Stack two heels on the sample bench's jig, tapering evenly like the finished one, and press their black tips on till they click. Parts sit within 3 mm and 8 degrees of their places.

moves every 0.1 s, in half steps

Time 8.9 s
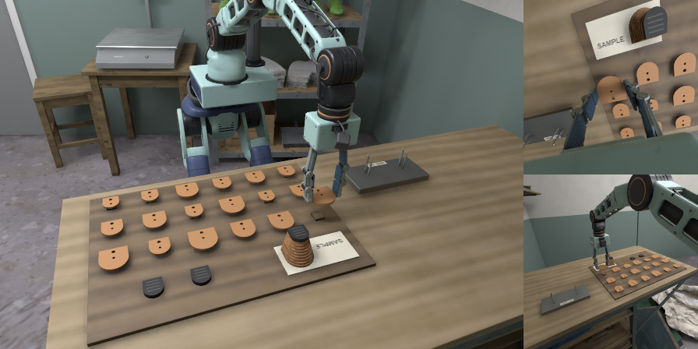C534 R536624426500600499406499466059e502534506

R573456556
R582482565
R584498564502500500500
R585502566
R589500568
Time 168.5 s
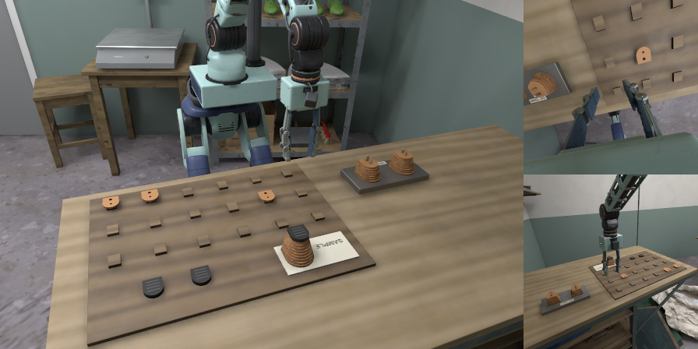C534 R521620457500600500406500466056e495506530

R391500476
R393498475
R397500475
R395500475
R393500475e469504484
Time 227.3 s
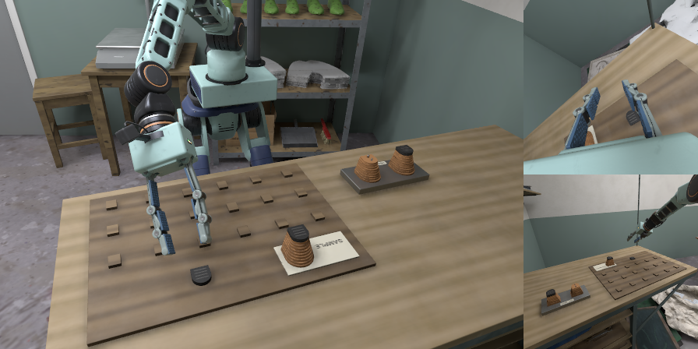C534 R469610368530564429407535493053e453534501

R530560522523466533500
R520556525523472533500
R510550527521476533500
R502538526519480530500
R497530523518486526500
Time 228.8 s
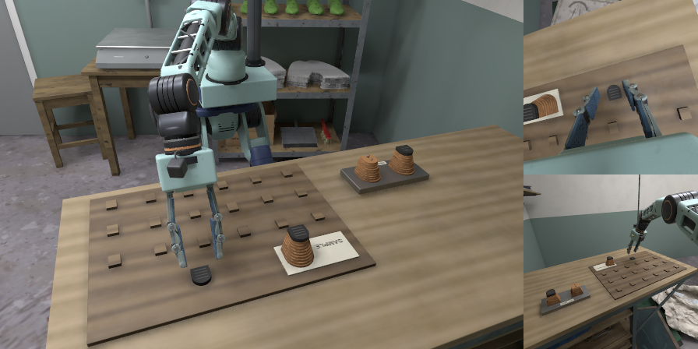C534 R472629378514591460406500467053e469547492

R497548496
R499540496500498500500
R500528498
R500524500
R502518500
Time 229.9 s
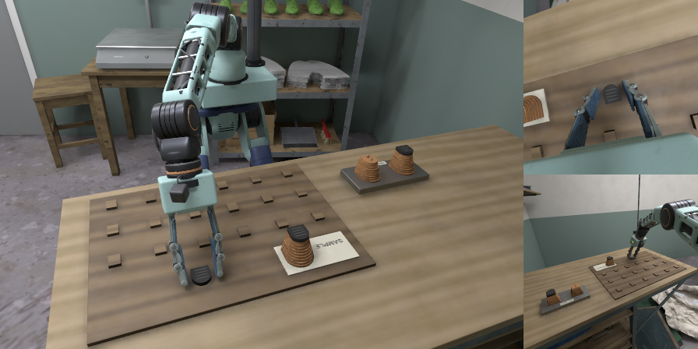C534 R472639378514591461406500466050e468553490

hold
hold
hold
hold
R500492500
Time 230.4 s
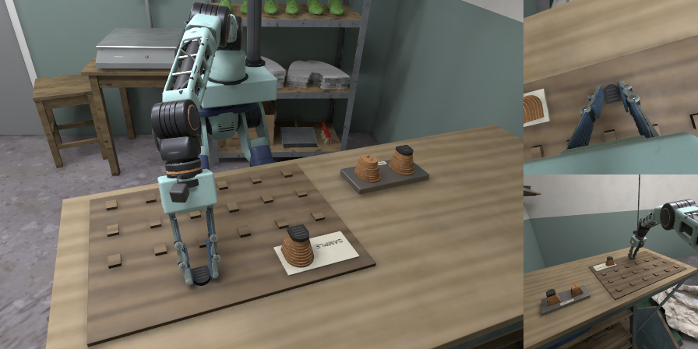C534 R472639378514591461406500466035e468553490

R500478500500500500494
R502456502
R505432503
R516416516
R535418533
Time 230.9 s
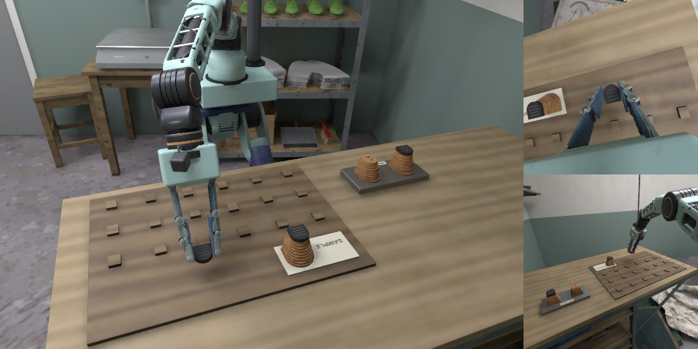C534 R474623380514591460406500466035e469545493

R554440551
R568472561
R577494567
R579500571
R582500573
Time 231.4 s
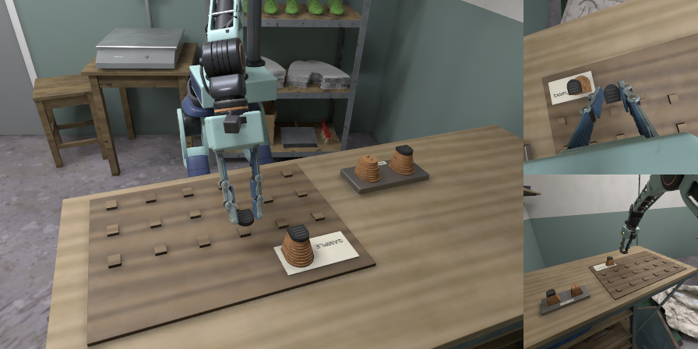C534 R492617395514591460406500466035e480523507

R579500571
R579502571
R577500569
R579500569
R582502573
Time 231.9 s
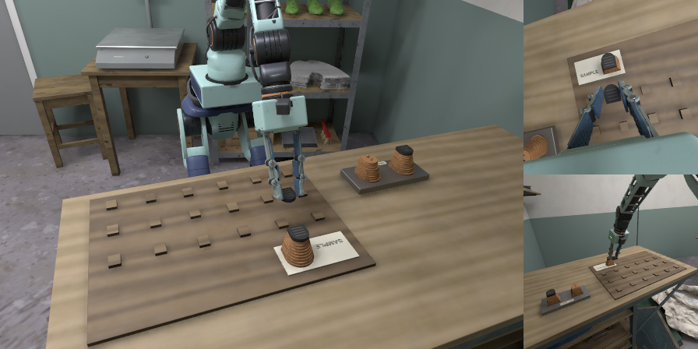C534 R516617416514591460406500466035e490512520

R579502571
R579500571
R579500571
R579500571
R579502569
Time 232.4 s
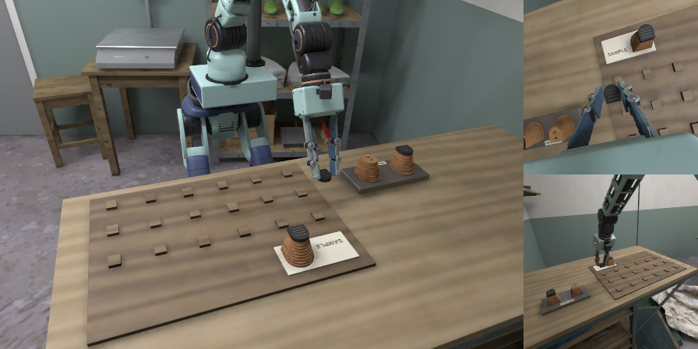C534 R538617436514591460406500466035e500507533

R579502571502502500500
R579502571
R579500569
R579500569
R577500569
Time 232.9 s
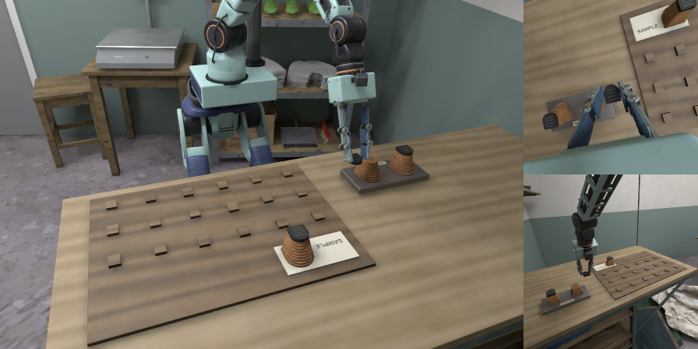C534 R560617455514591460406500467035e511505545

R568504563
R558508552
R544510538
R525512521
R512512510
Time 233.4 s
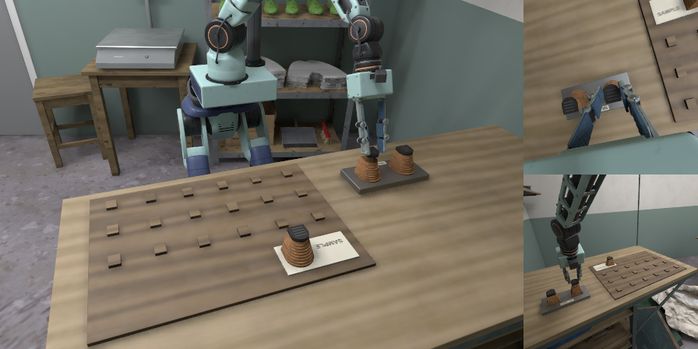C534 R572620465513591460406499467035e518507552

hold
hold
R500500500
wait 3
R498502500
R496506501498498500500
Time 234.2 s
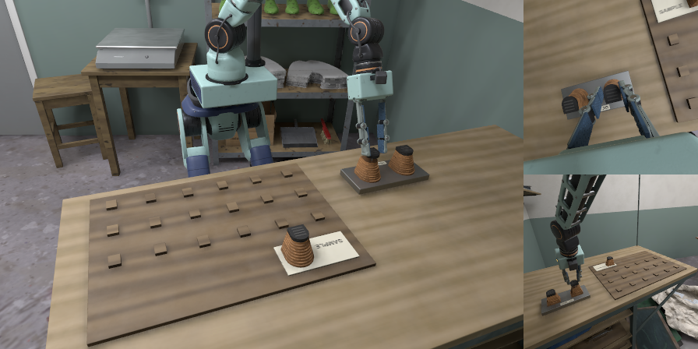C534 R572620466514591460406500466037e518507552

R496508501
R498508500
R500508500
R500508500
hold
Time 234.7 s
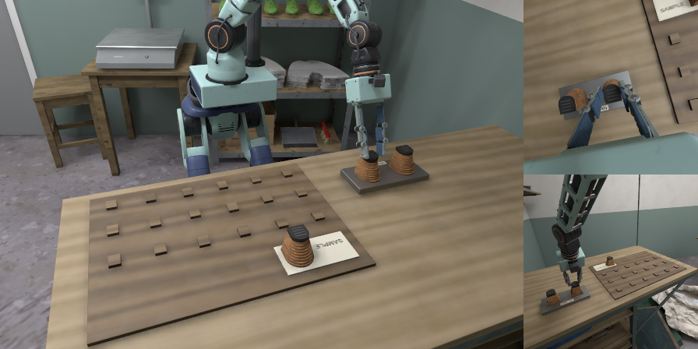C534 R572622466514590460406499466037e519508552

R500502500
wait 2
R500506500
R500510500
R500516500
R500522500
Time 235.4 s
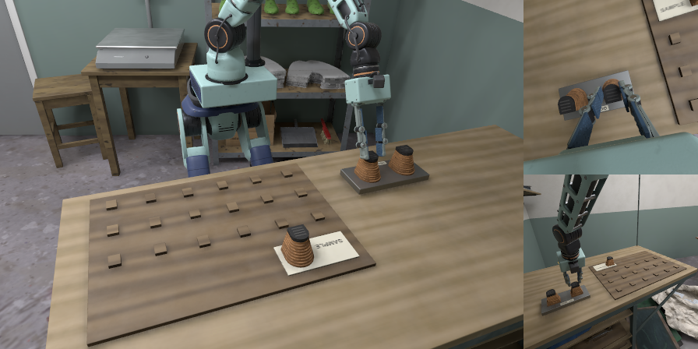C534 R572623466514590459406500466037e519508552

R500526500
R500530500
hold
hold
R498518500
R498506500
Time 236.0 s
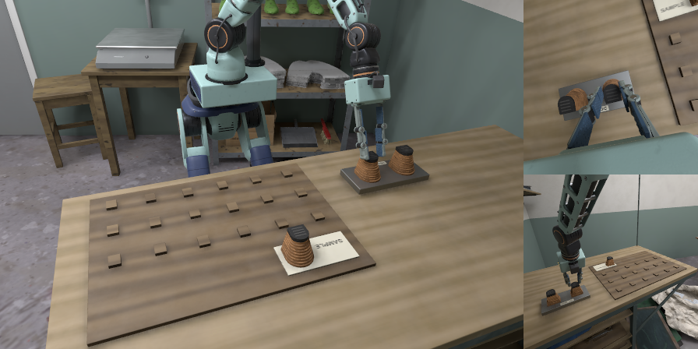C534 R572623466515590459406500466037e519508552

R498500500
R498494500
hold
R498492500
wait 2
R498492500500500500538
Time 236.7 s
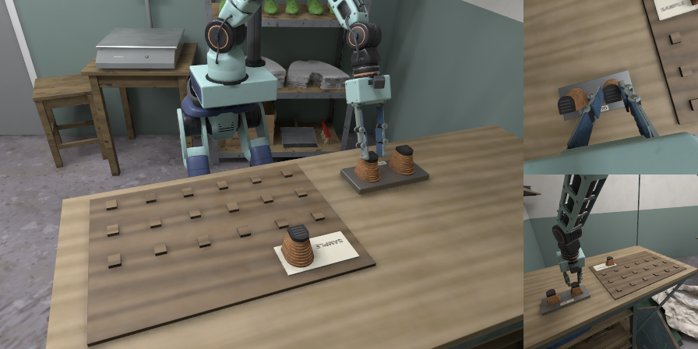C534 R572623466514590460406500466037e519508552

hold
hold
hold
R502502500
hold
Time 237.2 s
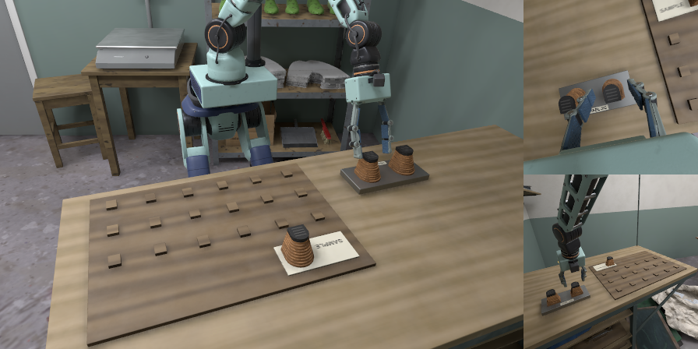C534 R572622466514590460406499466075e518507552

hold
hold
R500494500
R500482500
R498462500504500501500
R497444505511500504500
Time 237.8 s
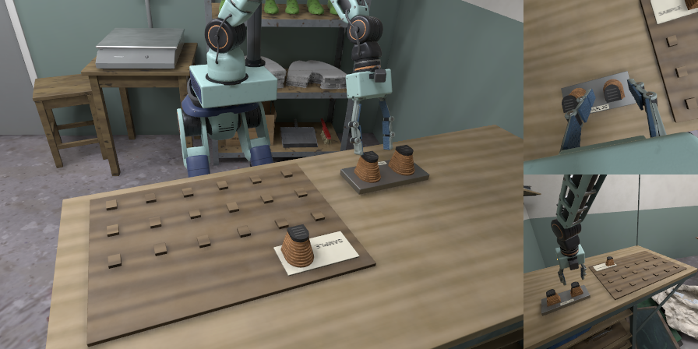C534 R572618466514591461406499466075e517506552

R491434509517500506500
R485434518526500508500
R478440528532500511500
R469446537534500513500
R466456541532500511500
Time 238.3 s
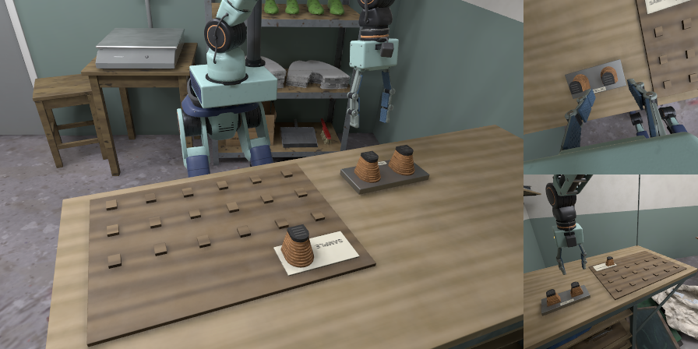C534 R568602471507598480406500466075e510503549

R463466540528500512500
R471476535524498509500
R479486525515500506500
R488492514507500503500
hold
